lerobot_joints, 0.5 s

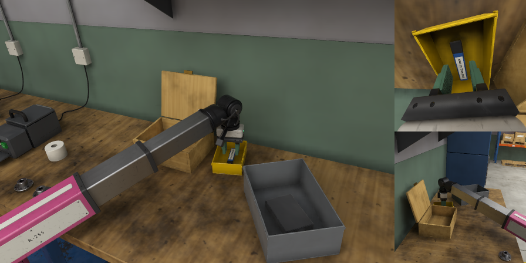R joints -61 101 193 211 0 -102 -44, 391 808 59, 0 -1 -100, -97 -26 0, 37. Camera 853 -144 795, -46 72 -52, 87 49 -9
{"j1.pos": -60.8, "j2.pos": 101.2, "j3.pos": 193.1, "j4.pos": 210.7, "j5.pos": -0.1, "j6.pos": -101.6, "j7.pos": -44.0, "grip.pos": 40}

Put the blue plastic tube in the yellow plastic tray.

{"j1.pos": -60.8, "j2.pos": 106.5, "j3.pos": 170.7, "j4.pos": 187.8, "j5.pos": -0.3, "j6.pos": -92.9, "j7.pos": -44.0, "grip.pos": 100}
